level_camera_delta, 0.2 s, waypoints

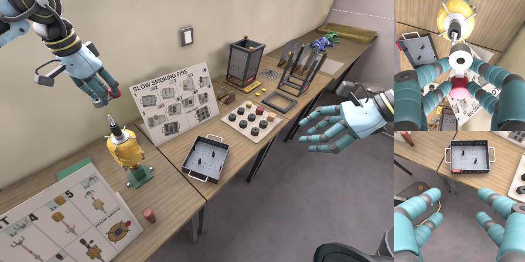R 290 320 286, -54 81 23, 39 0 92, 45, tips 19 -31 131, 19 31 131, -19 31 131, -19 -31 131. L -252 266 384, 10 98 18, -86 -1 51, 17, tips 18 18 130, 19 -15 130, -19 -17 130, -19 17 130. Base. Head -13 47. Camera 689, 0 73 68, 100 0 0

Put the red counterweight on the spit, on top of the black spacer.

R500500500t500500501i500500500m500500500r500500500 L513510496500515499485t501489496i500519491m500522490r500477489 B500500500
